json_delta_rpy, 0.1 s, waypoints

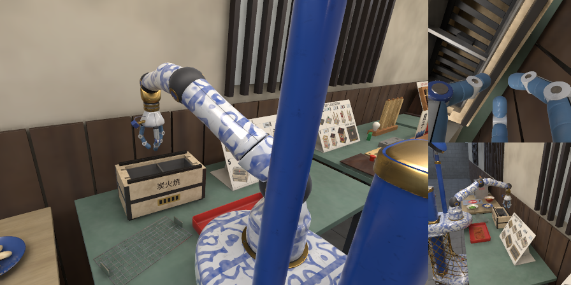R 659 83 210, 0 -1 -100, 100 -5 0, 25, tips 0 -20 147, 17 10 147, -18 10 147. Base. Camera -251 401 625, 77 -51 -38, -54 -84 5

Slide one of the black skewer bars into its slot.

{"arm": {"position": {"x": 0.2, "y": -0.2, "z": -30.3}, "rotation": {"roll": -0.1, "pitch": 0.1, "yaw": 0.6}, "grip": 0.18, "thumb": {"thumb_x": 0.0, "thumb_y": -0.4, "thumb_z": 0.1}, "index": {"index_x": 0.1, "index_y": 0.2, "index_z": -0.8}, "middle": {"middle_x": -0.1, "middle_y": 0.1, "middle_z": 0.0}}, "base": {"forward": -0.3, "left": 0.5, "turn_left": 0.0}}
